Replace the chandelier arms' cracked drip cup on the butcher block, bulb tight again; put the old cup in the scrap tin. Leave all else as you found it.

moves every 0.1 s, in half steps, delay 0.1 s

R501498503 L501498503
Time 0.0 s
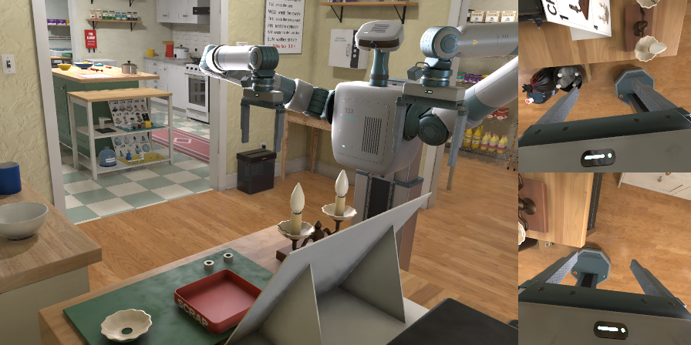C519 R505596586500600500429500570128e464538660 L602579509500600500429500570128e686509525

B501498502
B503492506
B506485511
B509477517
B512469523
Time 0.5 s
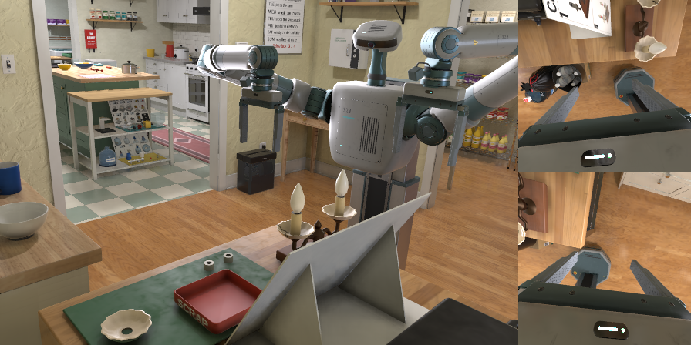C519 R503596585500600500427500569128e461538658 L602579510500600500427500568128e685509528

R496500505 B514462529
B517456534
B520450538
B522445542
B524441545
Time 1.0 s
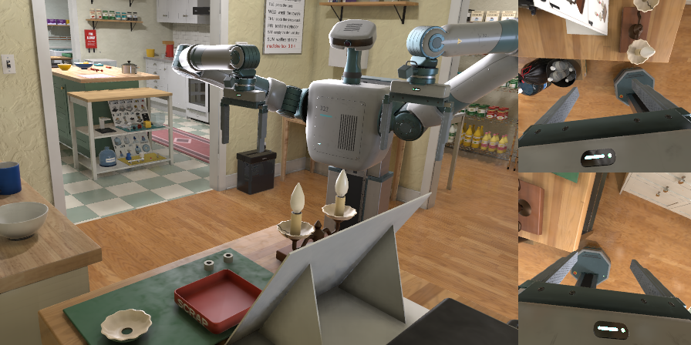C519 R489596581500600500420500560128e441538650 L597579518500600500419500559128e678509544

B526438548
B527435550
B527433551
B528433551
B528433551
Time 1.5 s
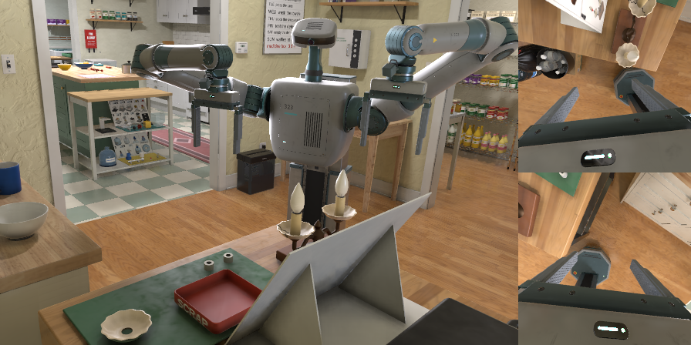C519 R470596572500600500410500544128e411538631 L587579529500600500410500544128e663509569

B527434551
B526436550
B525439547
L501498503 B524442544
B522447541
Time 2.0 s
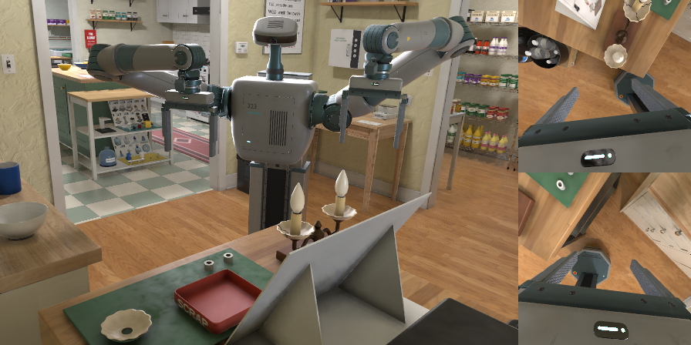C519 R452596559500600500404500527128e383538606 L575579538500600500404500527128e643509591

B519452537
B516458532
B514464527
B511472522
B508479516
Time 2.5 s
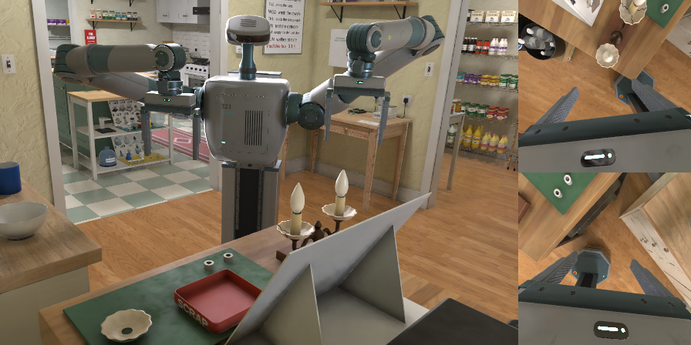C519 R442596549500600500401500515128e367538586 L566579543500600500401500515128e626509605

B505487510
B503494505
B505495505
B512488512
B521479522
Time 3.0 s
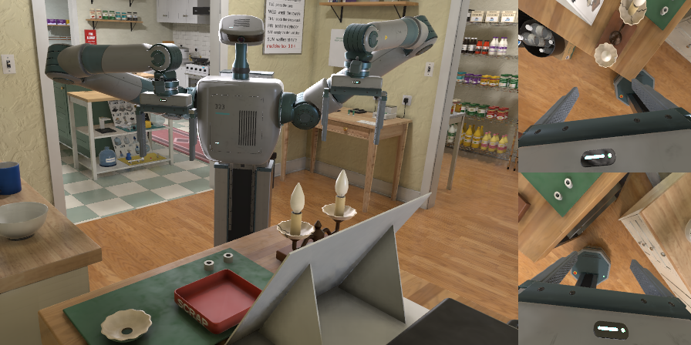C519 R441595545500600500401500512128e363538579 L565579544500600500401500512128e621509608

B531472530
B538465537
B544460543
B547457547
B549456548
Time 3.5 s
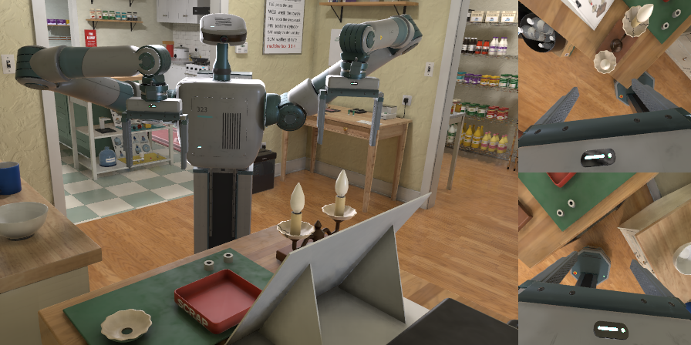C519 R437596522500600500400500499128e357538550 L561579537500600500400500499128e610509608

B548457548
B546459546
B542462541
B536467535
B528474528
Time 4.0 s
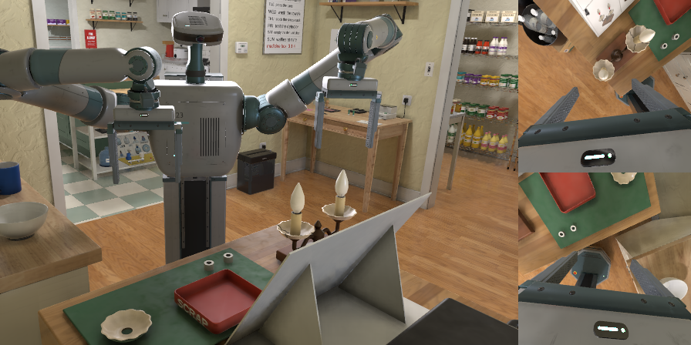C519 R438596494500600500402500483128e355538507 L558579528500600500402500482128e594509607

B519482520
B510491511
hold
hold
hold
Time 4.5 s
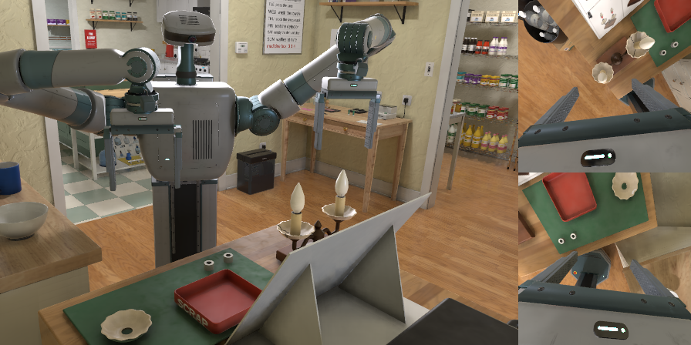C519 R440596486500600500403500478128e356537491 L557579527500600500403500477128e589509607

hold
hold
hold
hold
hold
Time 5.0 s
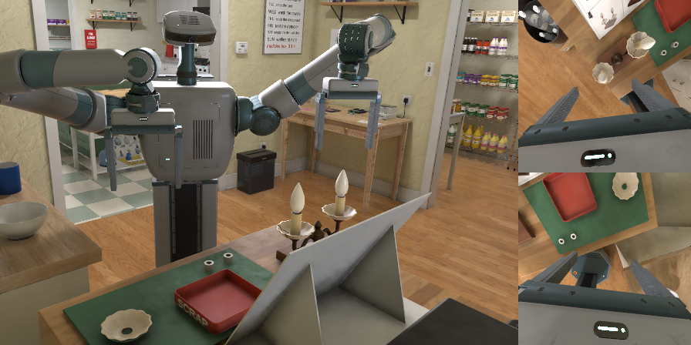C519 R440596486500600500403500478128e356538491 L558579526500600500403500477128e589509606

L496496500500510500497
L491494495500524500490
L483496487500548500500
L477496483500572500490
L472498479500592500500
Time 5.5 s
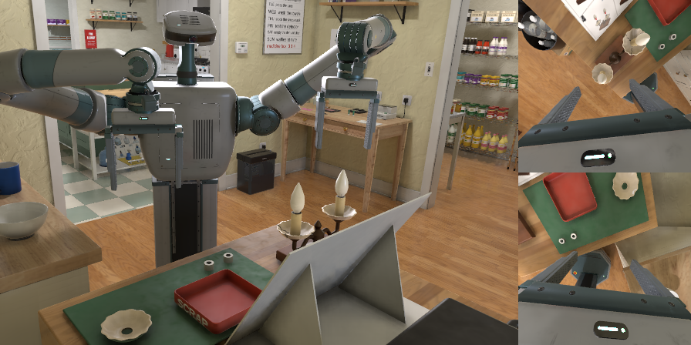C519 R440596486500600500403500478128e356538491 L556579525500600500400500493108e589509605

L469498475500606500491
L465498474498612499500
L464500471498614499491
L463500473500616500500
L464500471500616500491e502520445
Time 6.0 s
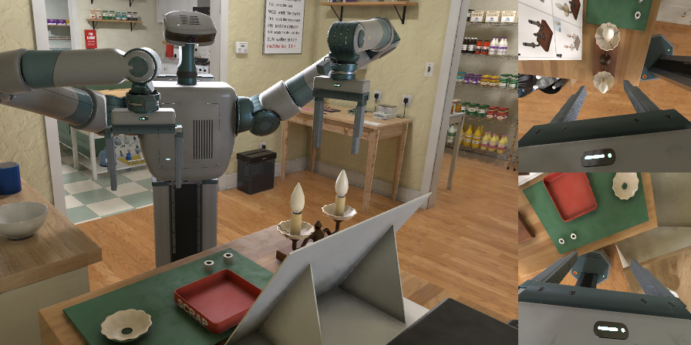C519 R440596486500600500403500478128e356538491 L551579520500600500421500561090e589511597

L466500472500616500500e502522445
L466500472499616502491e501522447
L465500474499616502500e498518450
L463498473499616502490e495518447
L463498473500616500500e493518446
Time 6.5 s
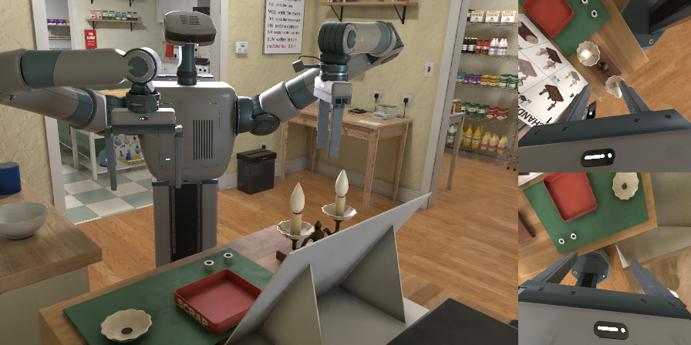C519 R440596486500600500403500478128e356538491 L544579514500600500488500599062e589515587

L464498471500616500500
L466500472498616499500
L466500472499616502500
L465500474499616502500
L465500474499616502497e490522447
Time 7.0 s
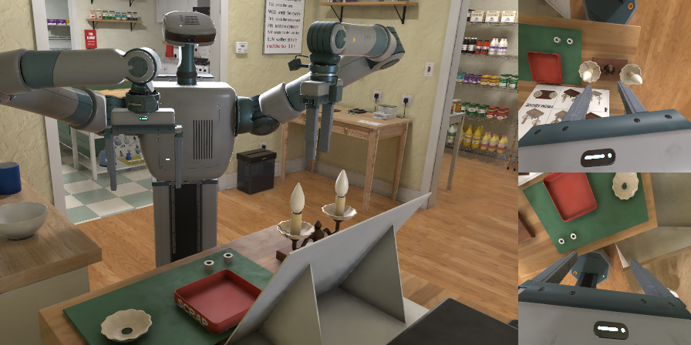C519 R440596486500600500403500478128e356538491 L537579508500600500563500578062e588518577

L466500472498616499497e488522446
L466500472498616499500e488524446
L469504475500616500500e489526449
L470508478500614500500e491528452
L472514479500606500500
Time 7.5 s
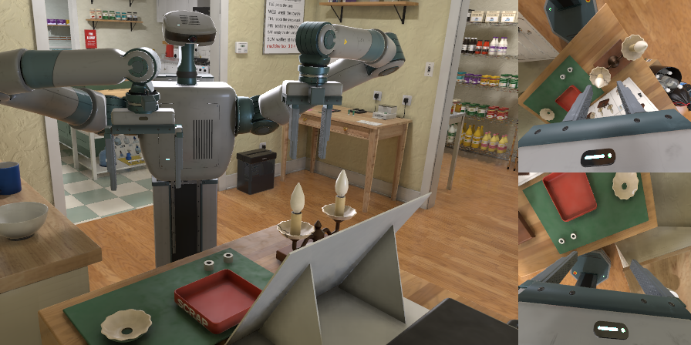C519 R440596486500600500403500478128e356538491 L531580502500600500600500509059e586522568

L475522482499592502500
L480536486499562502500
L485548490499534502500
L489540494
L493526497
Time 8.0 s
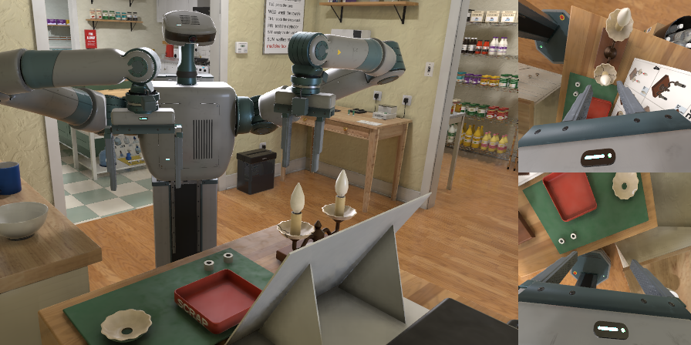C519 R440596486500600500403500478128e356537491 L527586499500600500592500461059e585527561

hold
hold
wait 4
L499496504
hold
hold
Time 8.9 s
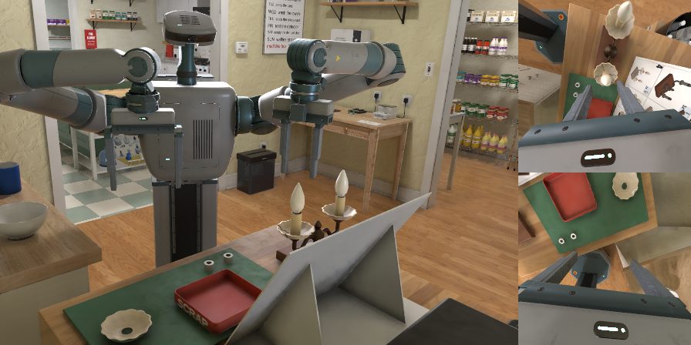C519 R440596486500600500403500478128e356537491 L527589498500600500592500460059e585528560

L500514500500500500493
L501532498
L501552496
L501564498
L500572500e502516490
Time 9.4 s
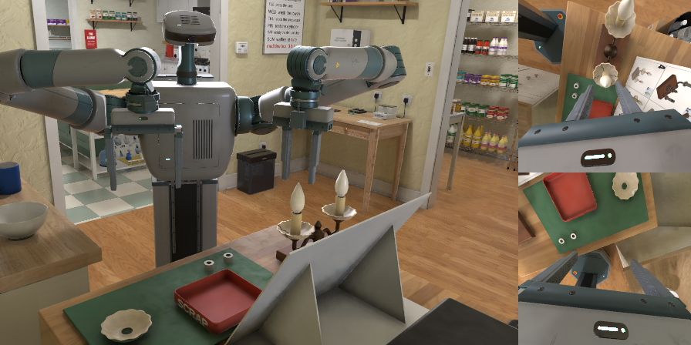C519 R440596486500600500403500478128e356537491 L527594498500600500592501460052e586529559

L499576502498500499500
L499568504
L499560504
L499540502
L499524502
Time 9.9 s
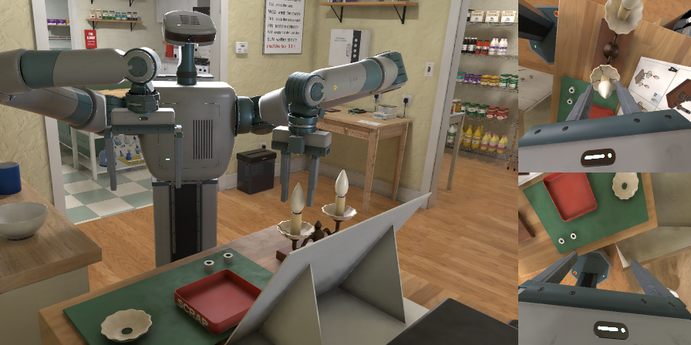C519 R440596486500600500403500478128e356537491 L527608498500600500592500460052e587533558

hold
hold
hold
hold
L500498500500500500492
L500498500500500500479
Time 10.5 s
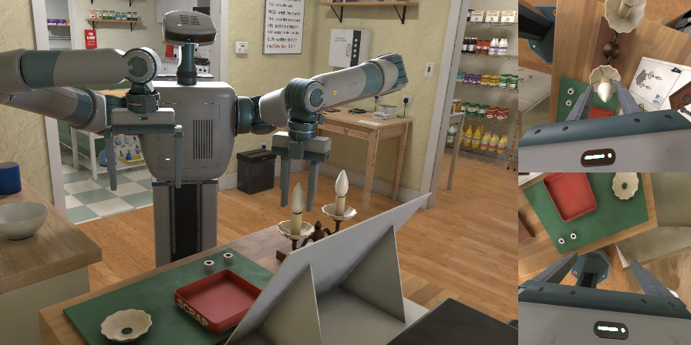C519 R440596486500600500403500478128e356537491 L527610498500600500592500460052e587534558

hold
hold
hold
L497498501500456500500
L497498501500410500500e488482498
L497498501500372500500
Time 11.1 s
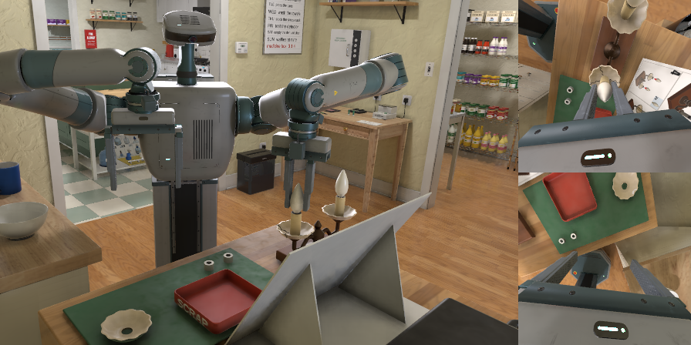C519 R440596486500600500403500478128e356537491 L527610497500600500595500469034e587534558

L499498502500356500500e485472501
L499498502500350500500
L499498502500350500500
L499498502500350500500e480468501
L499498502500350500500
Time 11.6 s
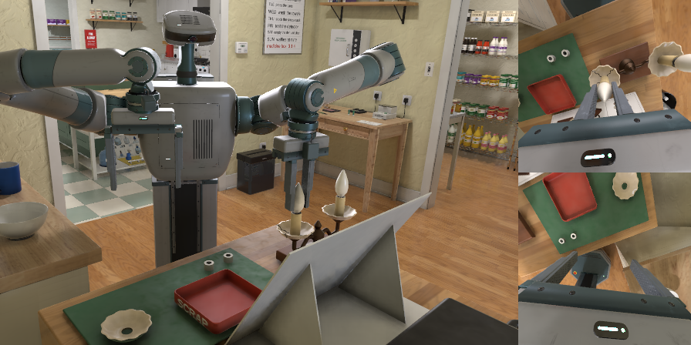C519 R440596486500600500403500478128e356537491 L527610497500600500579500561034e584527559

L497498501500350500500
L497498501500350500500
L497498501500350500500
L499498502500350500500e470460501
L499498502500350500500
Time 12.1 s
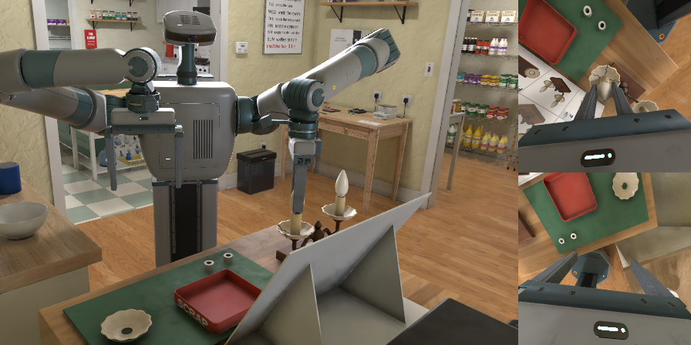C519 R440596486500600500403500478128e356538491 L527610497500600500488500599034e580519561

L499498502500350500500
L499498502500350500500
L499498502500350500500e470470499
L499498502500350500500e482486495
L499498502500350500500e492498493
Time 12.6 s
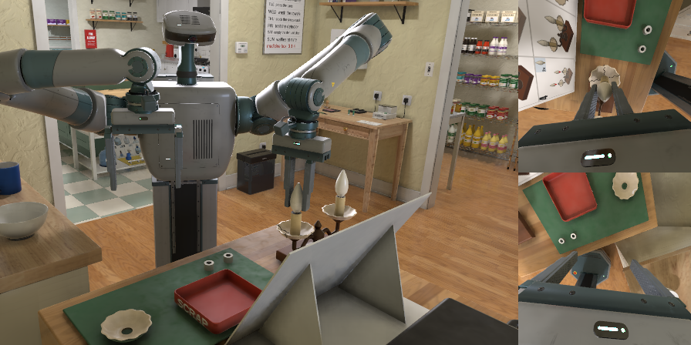C519 R440596486500600500403500478128e356538491 L527609497500600499409500542034e573510562

L499498502500350500500e497502492
L497498501500350500500e498504493
L497498501500350500500e498504493
L497498501500350500500e498504493
L497498501499350502500e500504496
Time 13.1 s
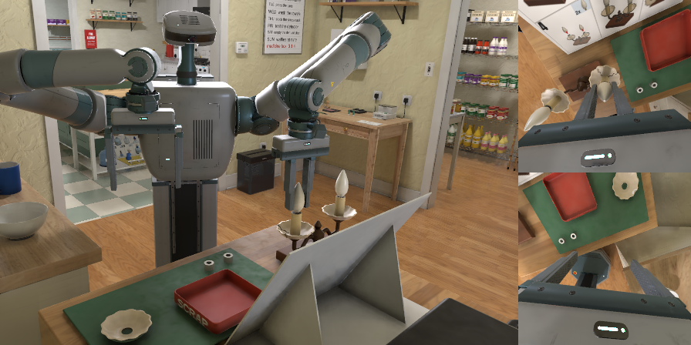C519 R440596486500600500403500478128e356538491 L527609497501600500417500444034e572510562

L497498501499350502500e500504496
L497498501499350502500e500504496
L497498501500350500500e500504494
L497498501500350500500e500504494
L497498501500358500500e501504496
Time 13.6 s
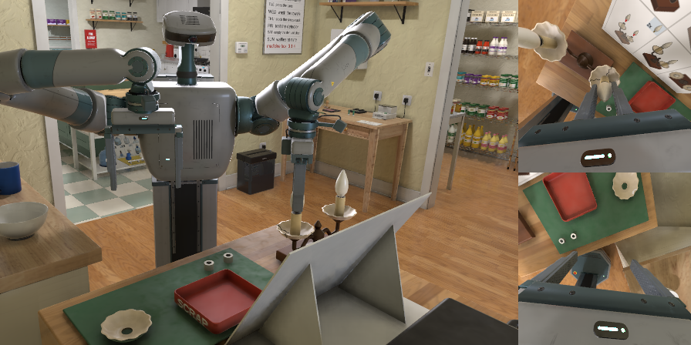C519 R440596486500600500403500478128e356538491 L527609497500600500505500400034e572510562

L497498501497396501500
L497498501498440499500
hold
L497498501500492500500
hold
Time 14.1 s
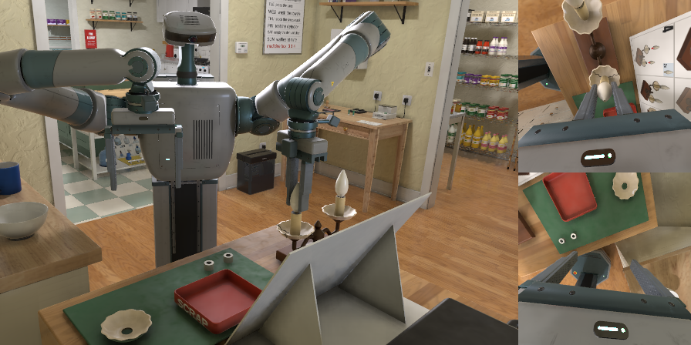C519 R440596486500600500403500478128e356538491 L527609497500600500557500418034e572509562

hold
L497498501500500500513
hold
hold
hold
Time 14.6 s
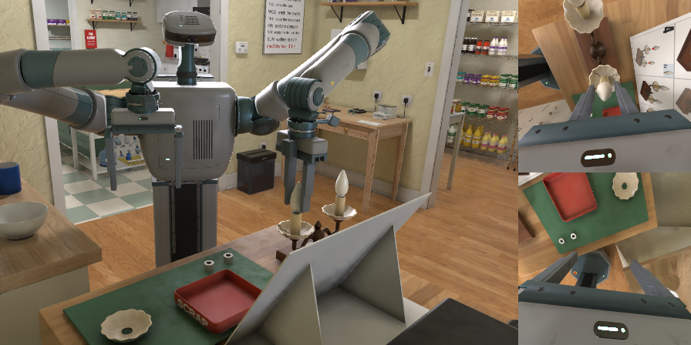C519 R440596486500600500403500478128e356538491 L527609497500600500558500419047e572509562

L500498504500508500500e513516494
L500498504500544500500e536544490
L499498502499586502500
L502500501500618500500e544562487
L502500501500634500500
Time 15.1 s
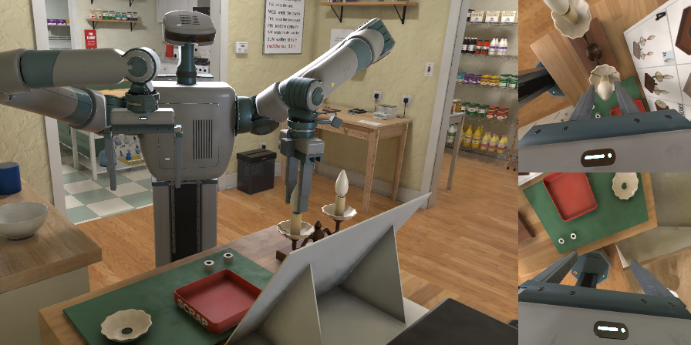C519 R440596486500600500403500478128e356537491 L527609497500600500534500406047e576513561

L499498502500640500500
L499498504500640500500e526546488
L499498504500640500500
L499500502500638500500
L499498502500638500500
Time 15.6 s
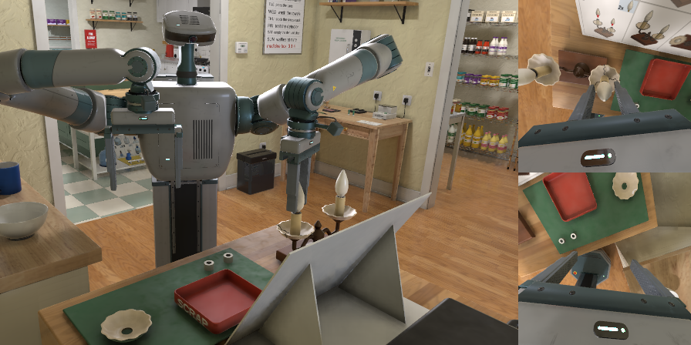C519 R440596486500600500403500478128e356537491 L527609497500600500444500417047e582523560

L499498502500638500500
L499498502500640500500
L499498502500642500500e512534490
L499498502500642500500
L499498502500642500500
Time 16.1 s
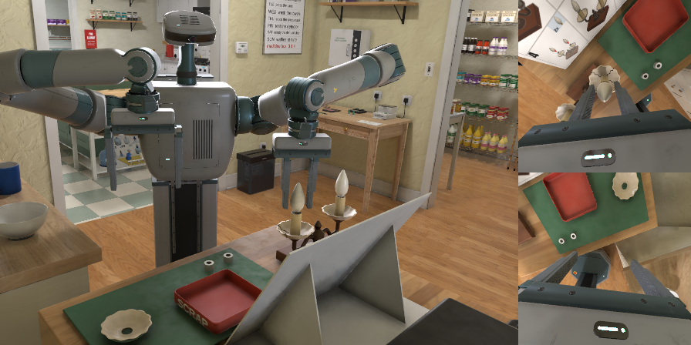C519 R440596486500600500403500478128e356538491 L527609497500600500400500498047e584528559

L499498502500642500500e509534486
L499500502500642500500
L499500502498642499500e504518491
L499500502498642499500e497498497
L499498504498642499500
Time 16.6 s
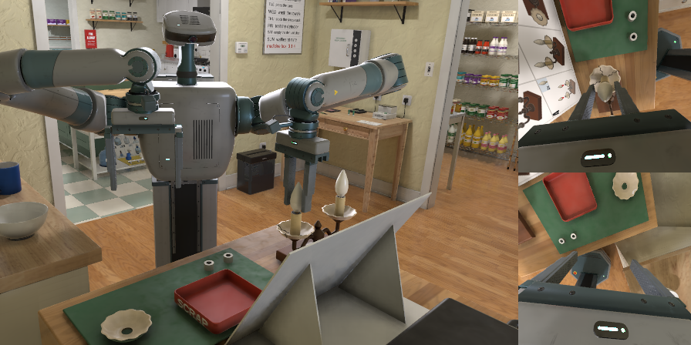C519 R440596486500600500403500478128e356537491 L527609497500600500442500582047e587534558

L497496503500642500500
L497498503500642500500e495498496
L499498502500642500500
L499498502500642500500
L499498502500642500500e497500497
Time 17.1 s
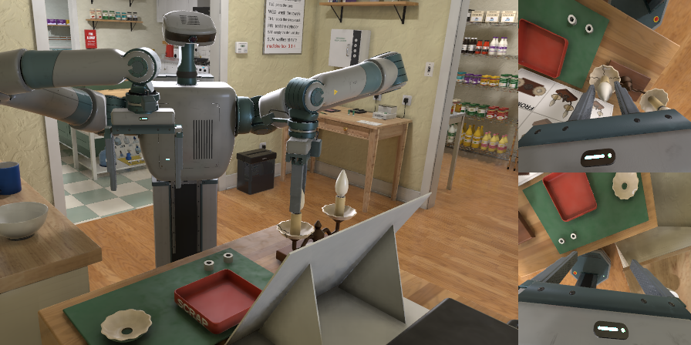C519 R440596486500600500403500478128e356538491 L527609497500600500535500594047e586533558

L499498502500642500500
L499498502498640499500e497498497
L499498502498642499500e497498497
L499498502500636500500
L499498502500602500500
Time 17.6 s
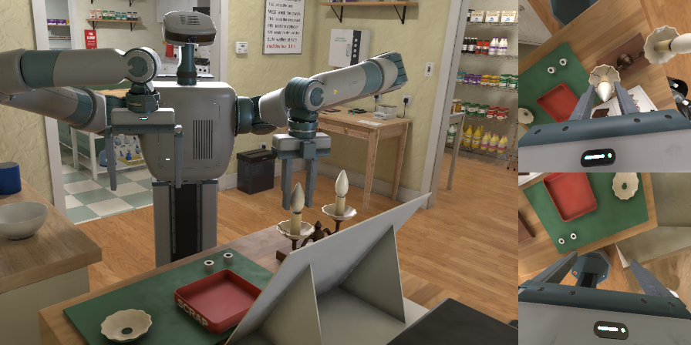C519 R440596486500600500403500478128e356537491 L527609497500600500597500525047e586533558

L497498501500560500500
hold
L499498504500510500485
L499498504
L499498504500500500500
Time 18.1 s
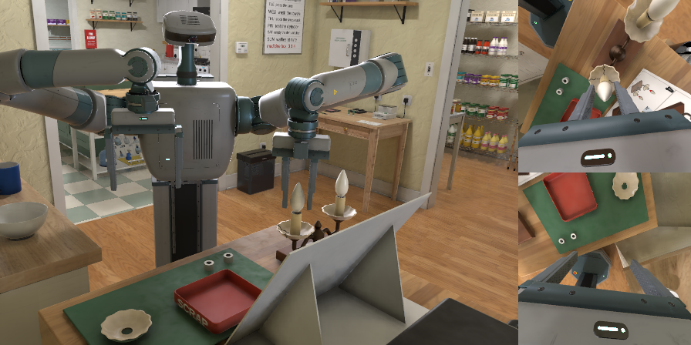C519 R440596486500600500403500478128e356538491 L527609497500600500599500489047e587534558

hold
hold
hold
hold
hold
L499498502500458500497e486470503
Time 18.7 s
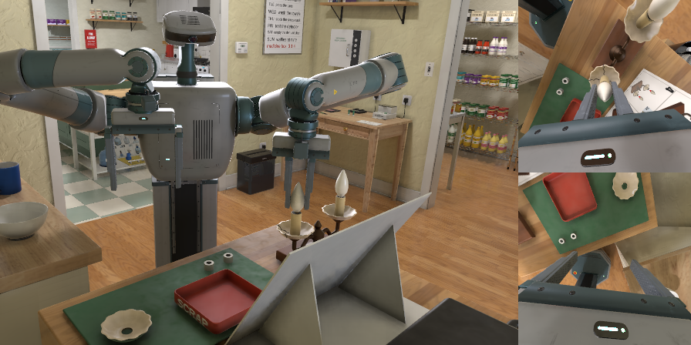C519 R440596486500600500403500478128e356538491 L527609497500600500599500489034e587534558

L499498502500414500500
L499498502500378500500
L499498502500364500500
L499498502500362500500e482470502
L499498502500362500500e485478499
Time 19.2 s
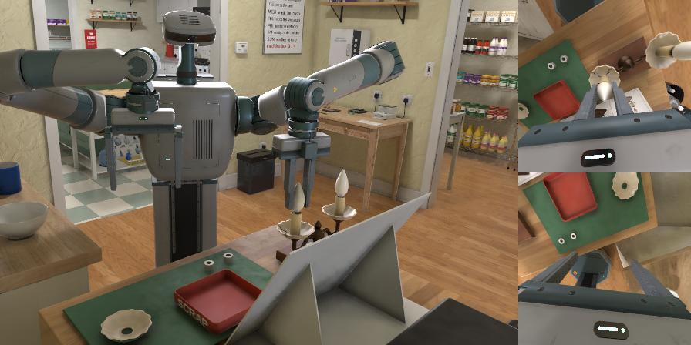C519 R440596486500600500403500478128e356538491 L527609497500600500587500550034e584527559

L497498501500362500500
L497498501500360500500e481474499
L497498501500360500500
L497498501500358500500
L497498501500358500500
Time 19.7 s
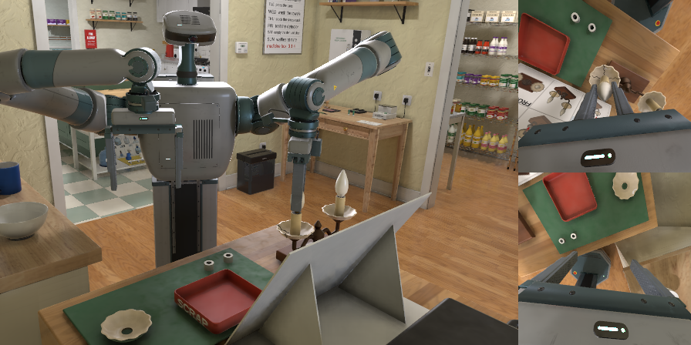C519 R440596486500600500403500478128e356538491 L527609497500600500510500600034e581521560

L499498502501358498500
L499498502501360498500e466460500
L499498502501362498500e470466499
L497498501500362500500e475474499
L497498501500360500500e479480498
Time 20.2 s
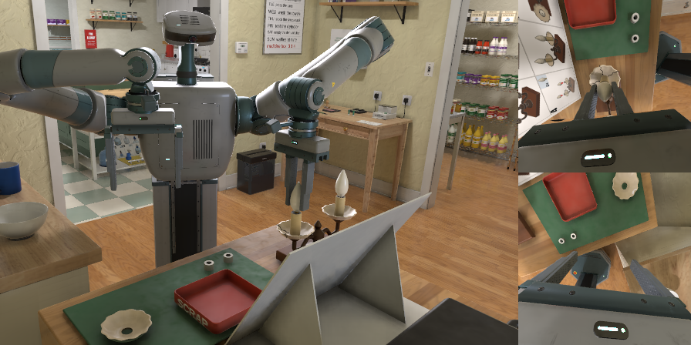C519 R440596486500600500403500478128e356538491 L527609497500600500424500565034e575512562

L497498501500360500500e486490497
L497498501500358500500e493496495
L497498501500358500500e498502495
L497498501500358500500e500502496
L497498501500358500500e500502496
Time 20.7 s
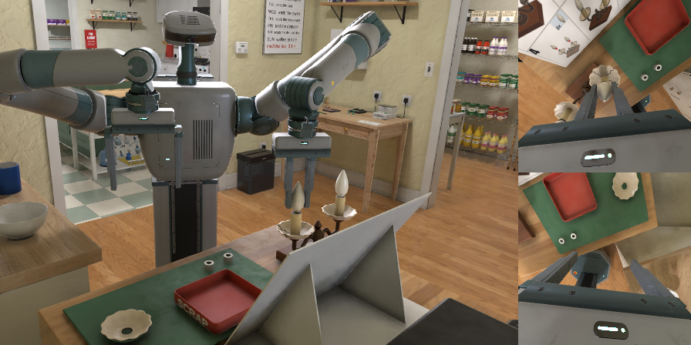C519 R440596486500600500403500478128e356538491 L527609497500600500403500475034e572509562

L497498501500358500500e500504494
L497498501500358500500e500504494
L499498502500358500500e500504496
L499498502500358500500e500504496
L499498502500358500500e500504496
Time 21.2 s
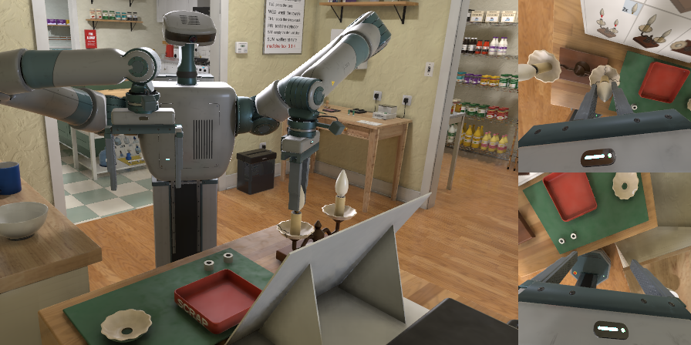C519 R440596486500600500403500478128e356538491 L527609497500600500466500406034e572509562

L499498502500358500500e500502496
L499498502500360500500e500502496
L499498502500392500500e500502496
hold
L499498502500472500500
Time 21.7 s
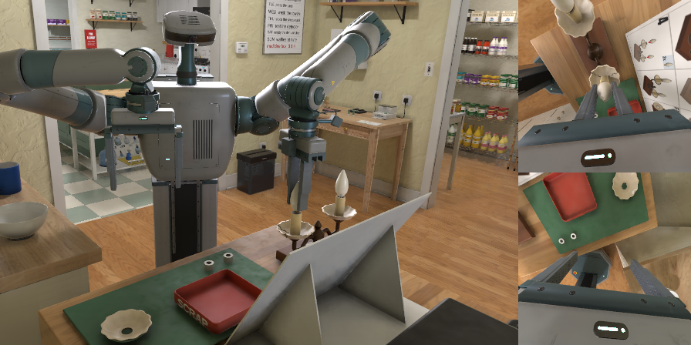C519 R440596486500600500403500478128e356538491 L527609497500600500552500414034e572509562

hold
hold
hold
L499498502500500500513
hold
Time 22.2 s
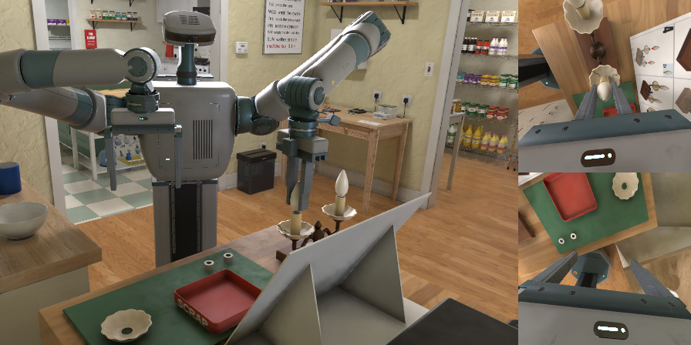C519 R440596486500600500403500478128e356538491 L527609497500600500558500418034e572509562

hold
hold
L497498501500502500500
L497498501500536500500e526538488
L499498502498580499500e540556485
L501500503500618500500
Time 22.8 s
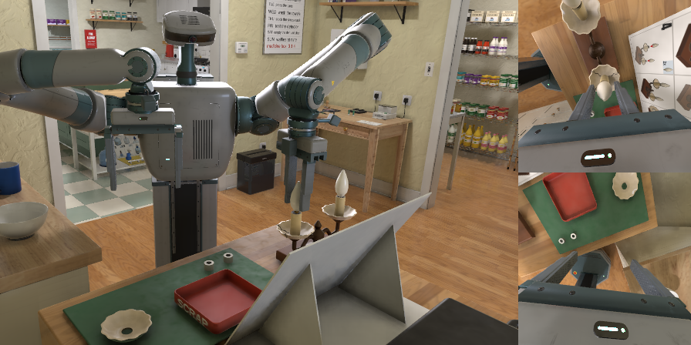C519 R440596486500600500403500478128e356538491 L527608497500600500550500414047e573510562

L501500503500638500500e537556486
L501498503500644500500
L499498502500646500500e527550487
L499498502500644500500
L499498502500644500500
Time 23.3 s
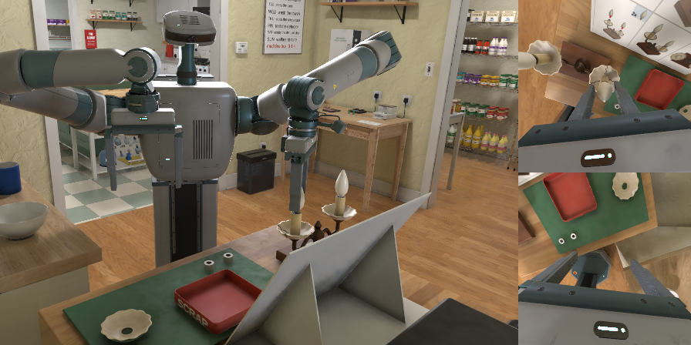C519 R440596486500600500403500478128e356538491 L527609497500600500461500408047e581521561

L499498502500644500500
L499498502500644500500
L499498504500646500500
L499500504500646500500e513534488
L499500504498648499500
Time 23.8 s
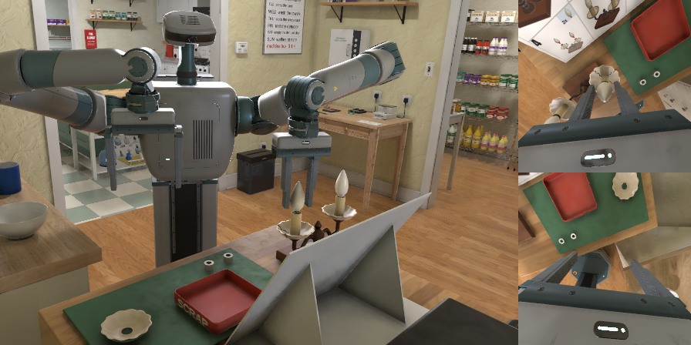C519 R440596486500600500403500478128e356538491 L527609497500600500402500482047e584527559

L499498502498648499500e510538485
L499498502500648500500
L499498502501648498500e509538486
L499498502500648500500
L497498501500648500500e509534488
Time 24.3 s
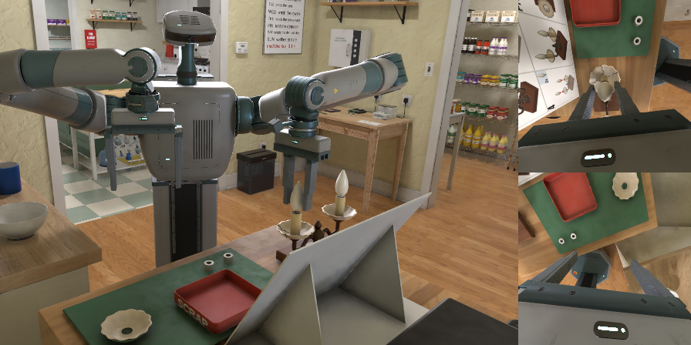C519 R440596486500600500403500478128e356538491 L527609497500600500433500574047e587533558

L499498502500646500500
L499498502500644500500
L499498502498642499500e497498497
L497498501498640499500
L497498503498640499500
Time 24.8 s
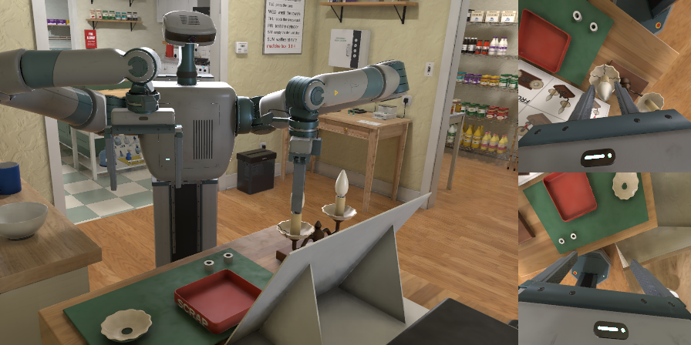C519 R440596486500600500403500478128e356537491 L527609497500600500525500597047e588538557

L497498503500640500500e497498497
L499500502500642500500
L499498502500644500500
L499498502500626500500
L499498502500584500500
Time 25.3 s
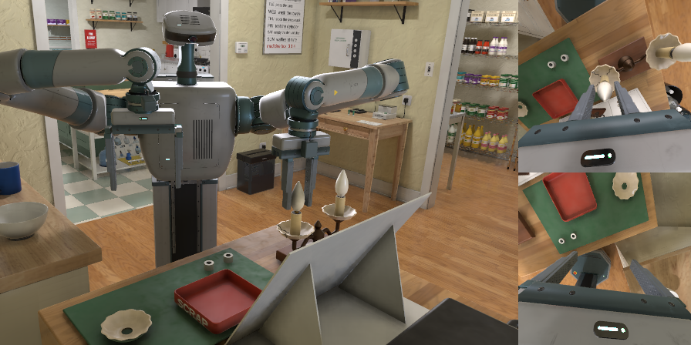C519 R440596486500600500403500478128e356537491 L527609497500600500594500534047e588537557

hold
hold
L499498504500504500485
hold
hold
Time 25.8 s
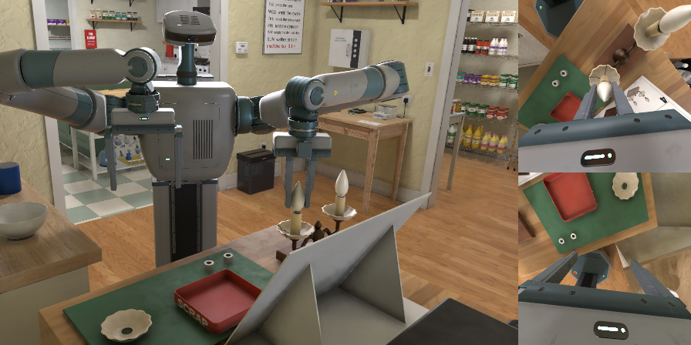C519 R440596486500600500403500478128e356537491 L527609497500600500600500508034e588538556

hold
L499498504500500500497
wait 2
L499498504500456500500e491482501
L499498504500414500500
L499498504500378500500
L499498504500364500500e486470503
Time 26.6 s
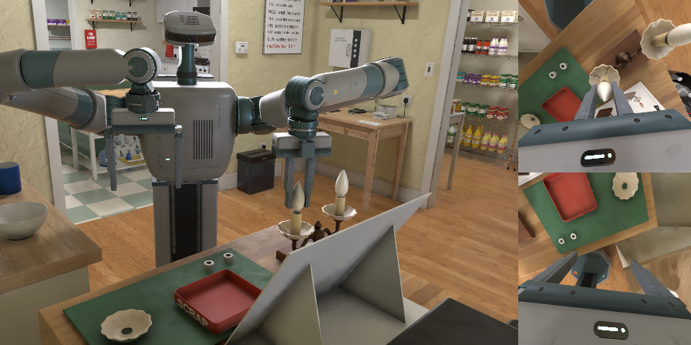C519 R440596486500600500403500478128e356538491 L527609497500600500595500533034e588536557

L499498504500358500500
L497498503500356500500e487472501
L497498503500356500500
L497498501500356500500
L497498501500358500500e482468502
